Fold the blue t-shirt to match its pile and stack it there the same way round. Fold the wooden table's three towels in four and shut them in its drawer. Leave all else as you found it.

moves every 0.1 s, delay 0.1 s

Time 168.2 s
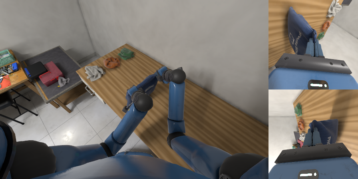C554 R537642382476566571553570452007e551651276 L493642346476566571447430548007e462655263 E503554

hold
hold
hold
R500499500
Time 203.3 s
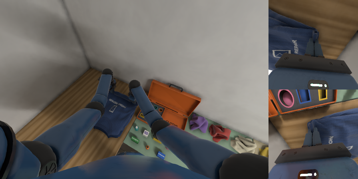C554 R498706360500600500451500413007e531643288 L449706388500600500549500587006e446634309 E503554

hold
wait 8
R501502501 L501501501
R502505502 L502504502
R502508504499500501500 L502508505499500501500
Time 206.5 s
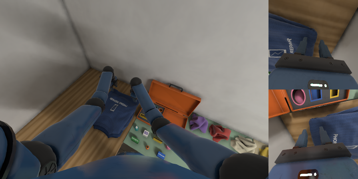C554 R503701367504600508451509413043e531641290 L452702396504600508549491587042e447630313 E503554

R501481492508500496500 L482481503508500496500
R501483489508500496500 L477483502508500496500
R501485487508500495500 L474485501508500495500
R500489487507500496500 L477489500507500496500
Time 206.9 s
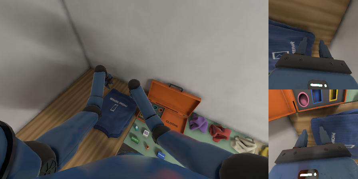C554 R503693363511597520452523415043e532646282 L444693397511597520548478585042e442637306 E503554

R500493490505500497500 L482493500505500497500
R500497495 L491496500
R500499499
hold
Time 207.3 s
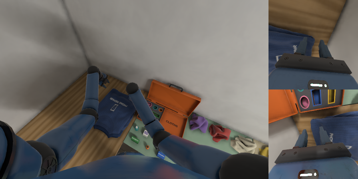C554 R503691360515595526453530417043e533649276 L438691397515596525547471583042e438639303 E503554

hold
R499500499 L494500497500500502500
R497499498 L486500492500499505500
R494499496 L480500488499499506500
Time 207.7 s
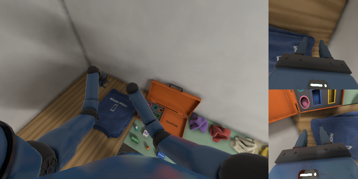C554 R503691360514596526453530417043e532649276 L436691396512596525547472584042e438640302 E503554

R493498496 L476501485499499507500
R493498496 L473502484498499508500
R493498495 L473503482498499507500
R493499494 L474503481498499506500
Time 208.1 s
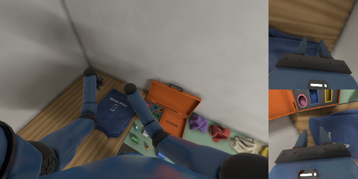C554 R500690358514595526453530417043e532649276 L425692389502597523549479585042e437643298 E503554

R494499493 L474503479498499505500
R495498493 L476503478498500504500
R495498493 L478504477498500503500
R495498492 L480505477497500501500
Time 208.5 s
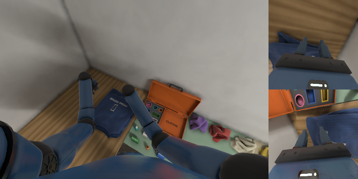C554 R497689355514596526453530417043e531649274 L414693380495598521549484586042e435646291 E503554

R495499491 L481506476497500500500
R496499492 L482507476497500499500
R496498492 L482509475497500499500
R495498491 L483510475497500498500
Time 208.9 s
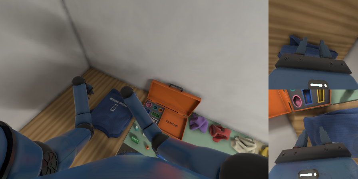C554 R495689352515595526453530417043e531650272 L405696370495598517549488586042e433649285 E503554

R495499490 L484511475496500496500
R495499491 L485511475496500496500
R496499492 L488510477496500496500
R496499494 L491508482497500496500
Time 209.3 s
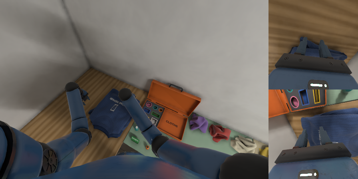C554 R493688348514595526453530417043e531651270 L399701359500599511549490587042e430651280 E503554

R497499495 L493507487498500496500
L497504493
hold
L500499500
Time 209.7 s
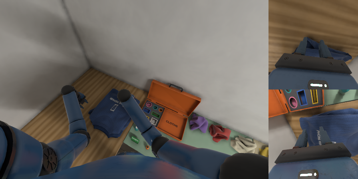C554 R492688346515595526453530417043e531651269 L396703354505599509548490587042e429652278 E503554

hold
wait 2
L501502498499500500500
L503505496498500499503
L505508494498500498500
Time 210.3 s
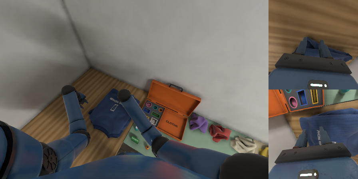C554 R492688346514596526453530417043e531651269 L396704354505600508548491587042e429652278 E503554

L506511494497501498500
L506513493497501498500
L505513494497500498500
L504513495496500497500
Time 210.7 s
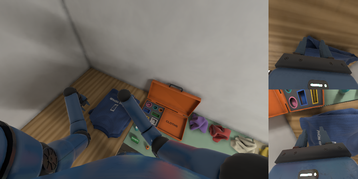C554 R492688346514596526453530417043e530651269 L399709351508600503549493587045e429652277 E503554

L503513497496500497500
L503514497496500498503
L502515498497500498500
L502514499497500497500
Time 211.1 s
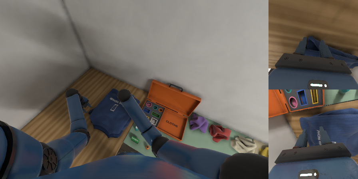C554 R492688346514596526453530417043e531651269 L400715349512599497548497587045e429651279 E503554

L501514499497500497500
L501514499497500498503
L501513499497501498500
L501510500497501499500
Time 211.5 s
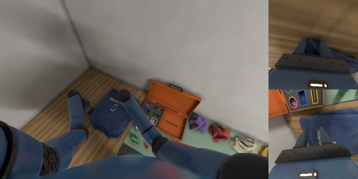C554 R492688346514596526453530417043e531651269 L401722349516598492548499587048e427649282 E503554

L501507500498500499500
L500503500
L500501499
hold
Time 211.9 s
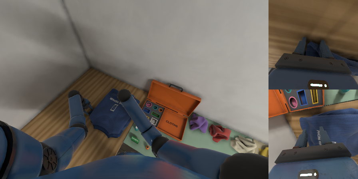C554 R492688346514596526453530417043e531651269 L401725349517598490549500587048e425648285 E503554

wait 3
L500500500500500500489
L499500499500500500480
hold
L500499498500500500471
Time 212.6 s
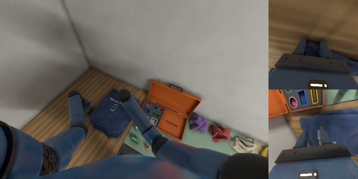C554 R492688346514596526453530417043e531651269 L401725349517598490549500587048e425648285 E503554

L500499498
L499500499500500500490
L499500499500500500490
L499499499500500500490
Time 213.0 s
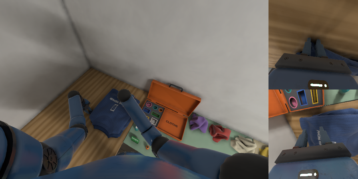C554 R492688346514596526453530417043e530651269 L401725348517598490549500587019e425648285 E503554

L499499498500500500490
L499500499500500500490
L500500499
hold
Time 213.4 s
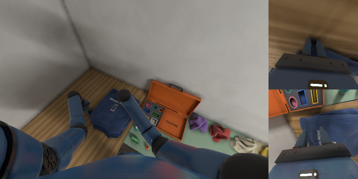C554 R492688346514596526453530417043e531651269 L400725348517598490549500587019e425648284 E503554

L500500500500500500491
hold
hold
L500499500500500500495
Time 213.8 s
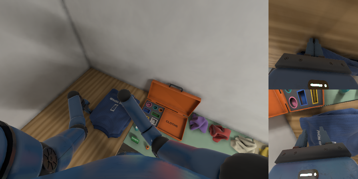C554 R492688346514596526453530417043e531651269 L400725348517598490549500587007e425648284 E503554

hold
hold
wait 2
L501497499499500499500
L501493499498500497500
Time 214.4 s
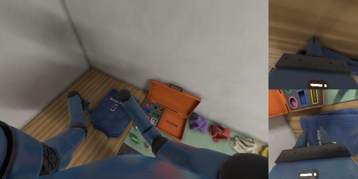C554 R492688346514596526453530417043e531651269 L400724348518598490549500587002e425648284 E503554

L502490499498500495500
L504489498497500493500
L506489497496500492500
L507490497495500492500
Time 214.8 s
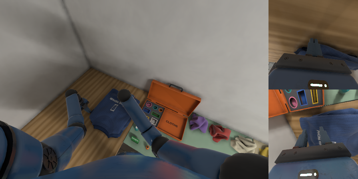C554 R492688346514596526453530417043e531651269 L402720347526596486549500587002e424647286 E503554

L510491495495500491500
L513492495495500491500
L514495495495500492500
L514497495496500493500
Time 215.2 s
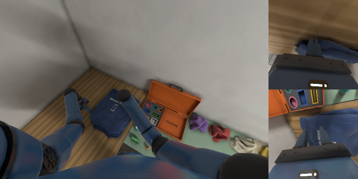C554 R492688346514596526453530417043e531651269 L406717345538590479549500587002e421645289 E503554

L514498495497500494500
L514498495497500495500
L513499495498500496500
L512500495498500497500
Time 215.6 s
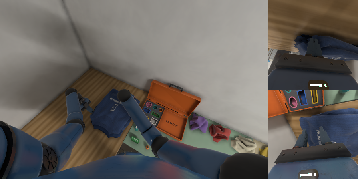C554 R492688346514596526453530417043e531651269 L412716343545585474549500587002e422644290 E503554

L509500496499500498500
L507500497499500498500
L504500498500500499500
hold
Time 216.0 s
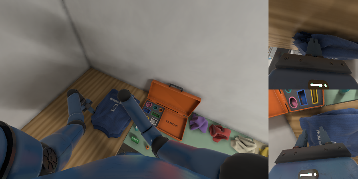C554 R492688346514596526453530417043e531651269 L416716341548584473549500587002e423645289 E503554

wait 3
L499499500500500500516
L499498501
hold
L500499500
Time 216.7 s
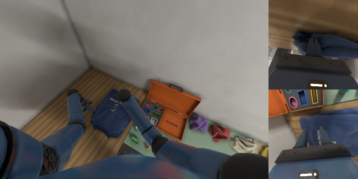C554 R492688346514596526453530417043e531651269 L416716342548584473549500587002e423646288 E503554

L499499500
L498498501
L497495502500500501500
L495492502501500502500
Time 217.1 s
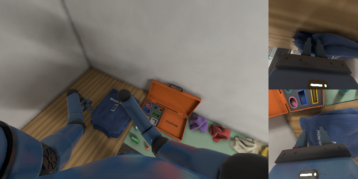C554 R492688346514596526453530417043e531651269 L415715342548584473549500587018e423645289 E503554

L493489504502500504500
L490487505503500505500
L490484506504500507500
L490482506504500508507
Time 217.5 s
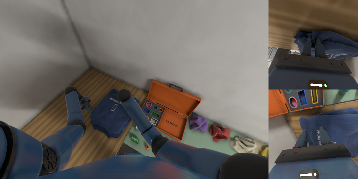C554 R492688346514596526453530417043e531651269 L412711344543587476549500587018e423646288 E503554

L492482506505500508500
L492482507506500508512
L494482509508500508500
L495482511509499509517
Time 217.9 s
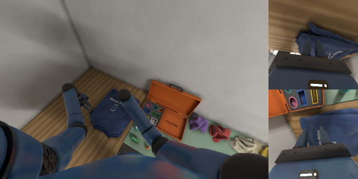C554 R492688346514596526453530417043e531651269 L408703347532593483548499587018e425648285 E503554

L496482512510499509500
L498481513510499509505
L499482513511499509500
L499483513511499509500
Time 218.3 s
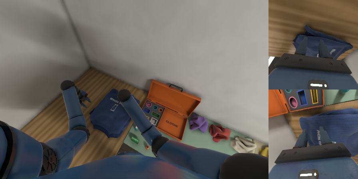C554 R492688346514596526453530417043e531651269 L406695352519598498548493588040e428650281 E503554

L501487510509500507500
L501490508507500505500
L500495504
L500498501501500501503
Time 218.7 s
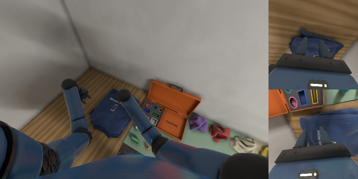C554 R492688346514596526453530417043e530651269 L406689357508599512548486586040e431652278 E503554

hold
hold
hold
hold
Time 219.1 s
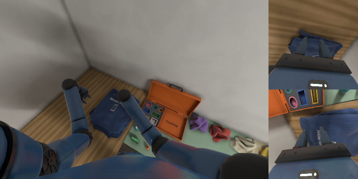C554 R492688346514596526453530417043e531651269 L406688357507599513548485586043e432652278 E503554

hold
B500500504
B500500516
B500500533
B500500548
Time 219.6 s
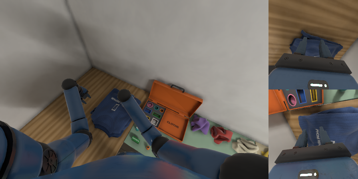C554 R492688346514596526453529417043e531651269 L406688357507599513548485586043e432652279 E503554

B500500558
B500500564
B500500565
B500500561
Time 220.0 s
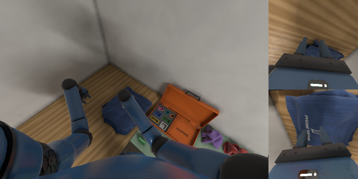C554 R492688346514596526453530417043e532651268 L406688357507599513548485586043e433652280 E503554

B500500552
B500499539
B500499523
hold
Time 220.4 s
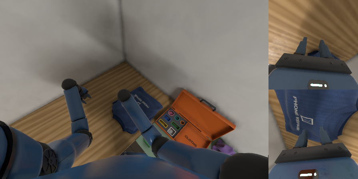C554 R492688346515595526453530417043e531651269 L407688357507599513548485586043e432652279 E503554

hold
hold
hold
hold
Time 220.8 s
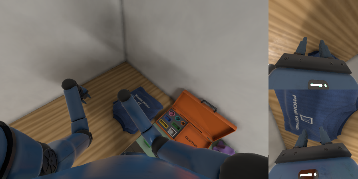C554 R492688346514596526453530417043e530651269 L406688357507599513548485586043e431652278 E503554

R495502500500501502500 L506502503499502500500
R489505500500503504500 L513504508498503500500
R483508500500505506500 L522506514497505501500
R477511501500506508503 L529508518497507501500
